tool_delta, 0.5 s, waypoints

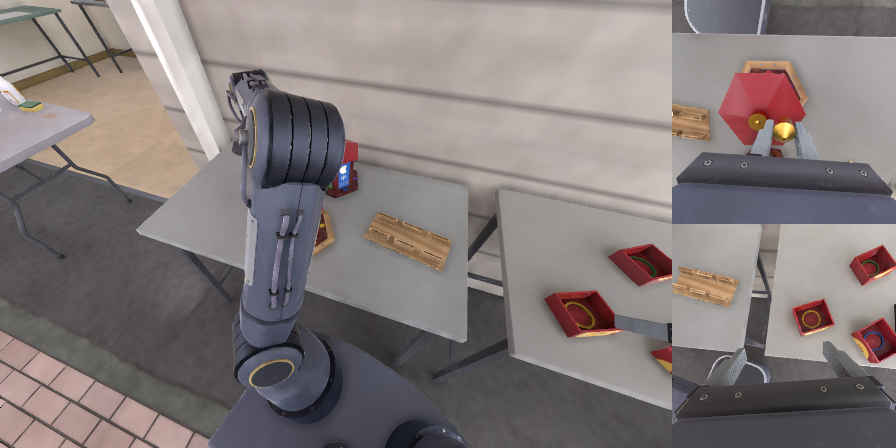R 514 396 110, 8 87 49, 99 0 -16, 110. L -171 436 516, -1 100 0, -92 -1 40, 29. Camera 674, 0 78 63, 100 0 0

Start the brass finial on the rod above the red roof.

R500500500 L487454507500500485483
